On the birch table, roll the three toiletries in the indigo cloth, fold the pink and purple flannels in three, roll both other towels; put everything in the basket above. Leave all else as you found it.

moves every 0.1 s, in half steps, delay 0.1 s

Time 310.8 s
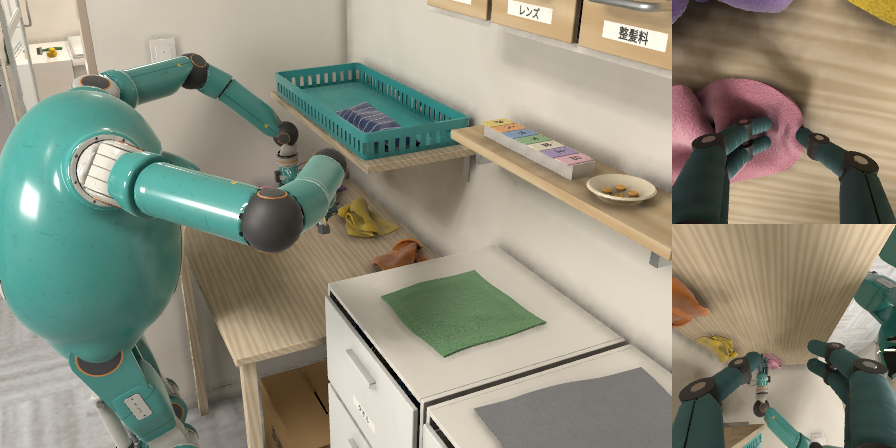C526 R482664591476577559407500462051t500466646i512534647m488534647e475612485 L468713713504600502544500410031t500525645i512476646m488477645e406609709

Lt500506501i500493501m500492502
Lt500504501i500494501
Lt500501500i500498500m500497501
Lt500493498i500506499m500504499
Lt500486496i500511498m500509498
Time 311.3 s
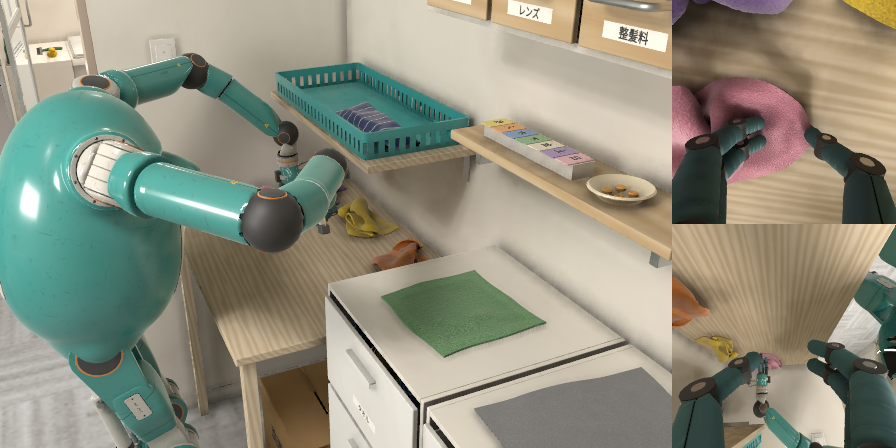C526 R482664591476577559407500462051t500466646i512534647m488534647e475612485 L468713713504600502544500410042t500531646i512471647m488473646e406609709

Lt500482495i500514497m500513497
Lt500486496i500512497
Lt500490497i500510497m500510498
Lt500494499i500508499m500508499
Li500505500
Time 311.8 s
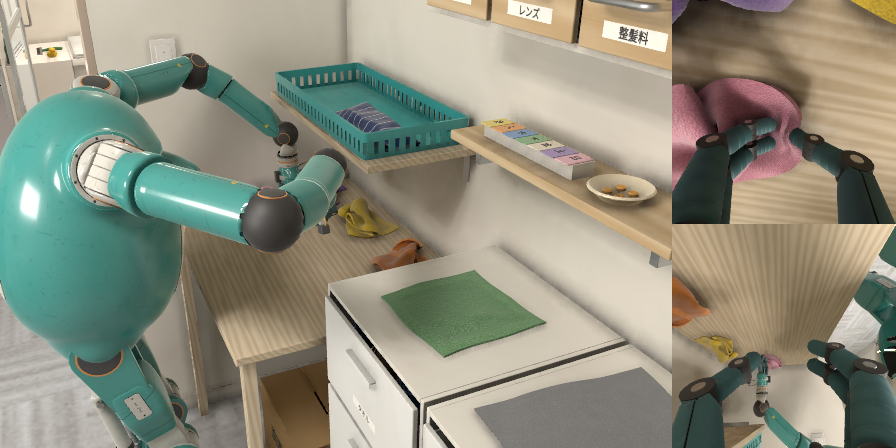C526 R482664591476577559407500462051t500466646i512534647m488534647e475612485 L467713714504600502544500410010t500512641i512486643m488485643e406609709

Lt500496500i500505500m500505500
Lt500495499i500505499m500506499
Lt500494499i500505499m500506499
Lt500493498i500506499m500508498
Lt500493498i500506499
Lt500494498
Lt500497499i500504499m500505499
Lt500499500i500502500m500503500
Lt500501501i500500501m500501500
Lt500500501
Lt500496499i500504499m500505499
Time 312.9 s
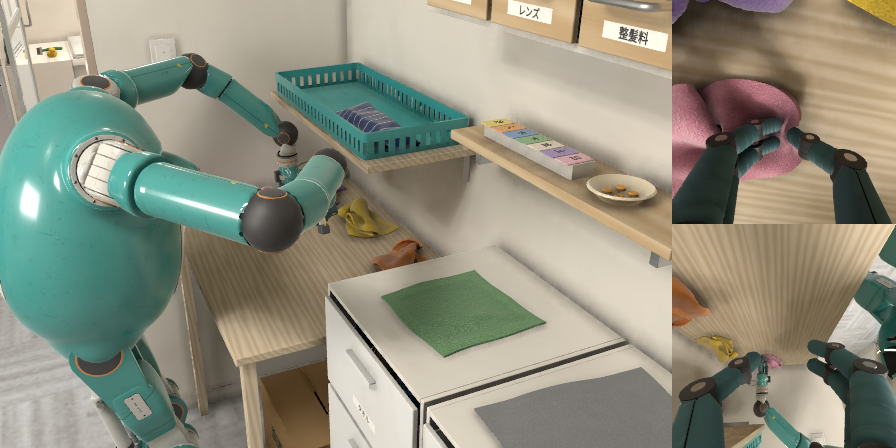C526 R481664591476577559407500462051t500466646i512534647m488534647e475612485 L468713714504600502544500410005t500511643i512490645m488489645e406609709

Lt500492497i500506498m500507498
Lt500489496i500509497m500510497
Lt500489495
Lt500489495m500510496
Li500509496m500511496
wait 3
L499500499500500497500
L497496497502500496500
L497490494502500496500
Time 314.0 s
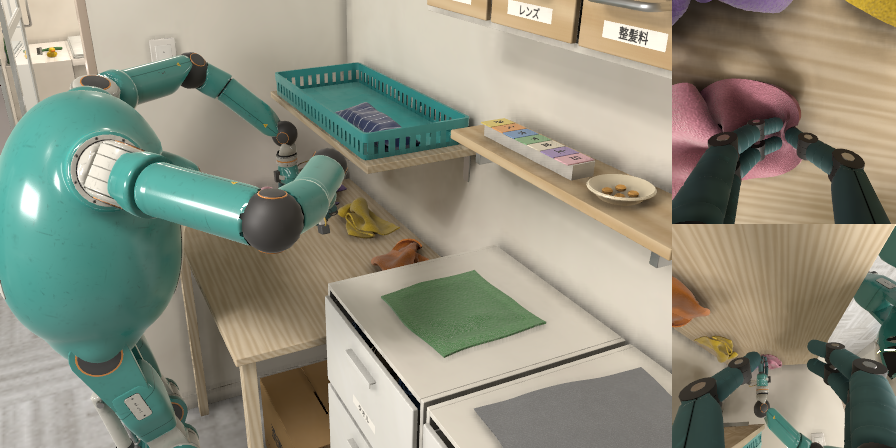C526 R482664591476577559407500462051t500466646i512534647m488534647e475612485 L467712713505600503544500410001t500510643i512491645m488492645e405608710

L496482493500500494500t500489495i500509496
L492474485502496493500i500510496
L489468475502492496500
L485462468500490497500
L484460464502490496500
